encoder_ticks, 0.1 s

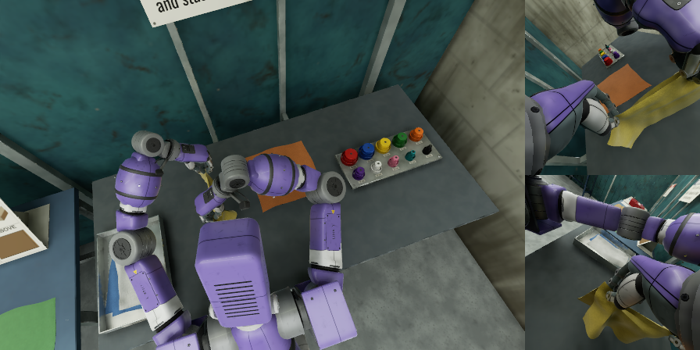R joints 144 27 -63 101 115 -83 -7, 437 29 168, -1 -1 -100, 0 100 -1, 0, tips 18 47 121, 23 60 125, 5 52 125, -10 43 55. L joints 147 18 -70 53 117 -94 -45, 608 30 173, 0 -1 -100, 1 100 -1, 0, tips 19 -45 121, 23 -59 124, 3 -46 123, -10 -43 56. Torso joints 190. Base. Camera 93 -82 989, 46 -8 -88, -30 -95 -8
3683,2356,1332,3196,3358,1100,1973,0,18,47,121,23,60,125,5,52,125,-10,43,55,3715,2256,1247,2649,3381,979,1535,0,19,-45,121,23,-59,124,3,-46,123,-10,-43,56,190,0,0,2048

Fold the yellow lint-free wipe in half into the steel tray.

3684,2355,1332,3197,3358,1100,1975,0,17,60,115,22,52,122,5,43,120,-10,42,56,3715,2258,1247,2650,3381,980,1535,0,17,-58,115,22,-53,122,6,-39,119,-10,-43,56,190,-7,13,2048
